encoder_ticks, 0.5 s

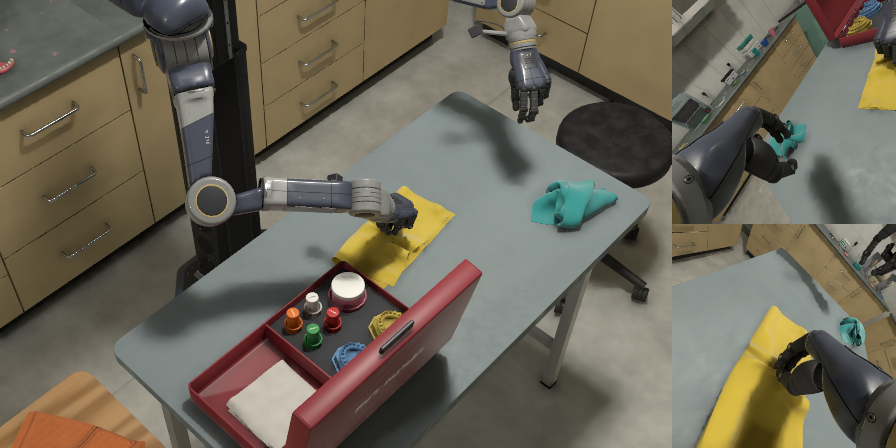R joints 29 49 -89 74 80 -55 -56, 435 11 828, 0 0 -100, -4 100 0, 0, tips 17 46 121, 23 57 125, 6 55 124, -10 43 56, -22 42 51. L joints 81 57 -74 85 85 -65 -43, 506 371 983, 12 -8 -99, -81 56 -14, 34, tips 15 -22 124, 24 -71 125, 6 -71 125, -10 -40 66, -21 -39 59. Torso joints 653. Base. Camera 1255 -1076 2353, -45 50 -74, 74 67 0
2377,2600,1032,2890,2959,1418,1415,0,17,46,121,23,57,125,6,55,124,-10,43,56,-22,42,51,2966,2700,1205,3013,3010,1309,1564,34,15,-22,124,24,-71,125,6,-71,125,-10,-40,66,-21,-39,59,653,0,0,2048

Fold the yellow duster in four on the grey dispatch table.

2378,2618,1043,2922,2954,1397,1449,0,17,58,116,22,49,122,6,48,121,-10,43,56,-21,42,51,2966,2700,1205,3013,3010,1309,1564,34,15,-22,124,24,-70,125,6,-71,125,-10,-40,66,-22,-39,59,653,0,0,2048
